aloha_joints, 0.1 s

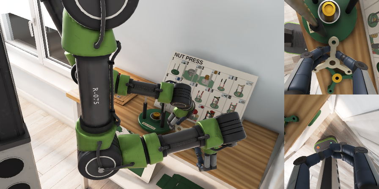R joints 18 -7 108 41 -99 96, 422 -256 119, 0 0 -100, -28 -96 0, 0, tips 0 -4 128, 12 3 131, -12 5 130. L joints -37 15 70 -39 -66 -136, 525 8 58, -3 29 -96, 100 6 -1, 12, tips 0 17 144, 12 -9 146, -12 -14 145. Torso joints 771. Base. Camera -88 -629 770, 47 70 -55, 85 -52 7
[-0.640, 0.265, 1.219, -0.689, -1.156, -2.369, 0.09, 0.000, 0.017, 0.144, 0.012, -0.009, 0.146, -0.012, -0.014, 0.145, 0.311, -0.123, 1.883, 0.713, -1.726, 1.673, 0.00, 0.000, -0.004, 0.128, 0.012, 0.003, 0.131, -0.012, 0.005, 0.130, 0.771, 0.000, 0.000, 0.000]

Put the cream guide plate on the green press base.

[-0.609, 0.298, 1.294, -0.658, -1.281, -2.376, 0.00, 0.000, 0.002, 0.138, 0.012, 0.004, 0.140, -0.012, -0.005, 0.142, 0.311, -0.123, 1.882, 0.713, -1.726, 1.673, 0.00, 0.000, -0.004, 0.128, 0.012, 0.004, 0.130, -0.012, 0.005, 0.130, 0.771, 0.000, 0.000, 0.000]
